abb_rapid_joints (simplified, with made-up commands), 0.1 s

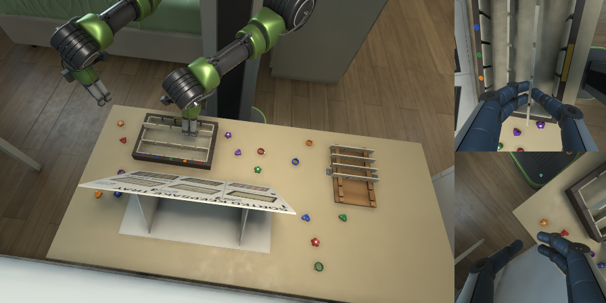R joints 20 -13 107 -40 -102 -83, 323 -381 114, -1 0 -100, 53 85 0, 22, tips 0 -20 146, 12 19 146, -12 19 146. L joints -42 10 74 24 -108 42, 366 -83 60, 12 -4 -99, -99 2 -12, 0, tips 0 8 144, 12 -8 145, -12 -7 146. Torso joints 761. Base. Camera 797 56 730, -48 -3 -88, -11 99 3
T_ROB_R: MoveAbsJ [19.6,-12.7,107.2,-39.8,-101.7,-83.3], v10, fine, tool0;
T_ROB_R: g_MoveTo 22.1;
T_ROB_R: Set_thumb [0.0,-20.1,145.7];
T_ROB_R: Set_index [11.5,19.1,146.4];
T_ROB_R: Set_middle [-11.5,19.1,146.4];
T_ROB_L: MoveAbsJ [-41.9,10.3,74.1,23.5,-108.1,42.3], v10, fine, tool0;
T_ROB_L: g_MoveTo 0.0;
T_ROB_L: Set_thumb [0.0,7.8,144.2];
T_ROB_L: Set_index [11.5,-7.8,145.4];
T_ROB_L: Set_middle [-11.5,-7.2,145.7];
Set_torso [761.3];
Set_base [0.0,0.0,0.0];

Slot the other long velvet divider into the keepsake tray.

T_ROB_R: g_MoveTo 22.2;
T_ROB_R: Set_thumb [0.0,-19.6,145.7];
T_ROB_R: Set_index [11.5,19.2,146.4];
T_ROB_R: Set_middle [-11.5,19.2,146.4];
T_ROB_L: MoveAbsJ [-42.0,10.6,72.8,23.4,-107.1,41.9], v60, fine, tool0;
T_ROB_L: Set_thumb [0.0,-8.2,136.3];
T_ROB_L: Set_index [11.5,7.3,137.8];
T_ROB_L: Set_middle [-11.5,9.3,137.6];
Set_base [0.1,-0.1,0.0];
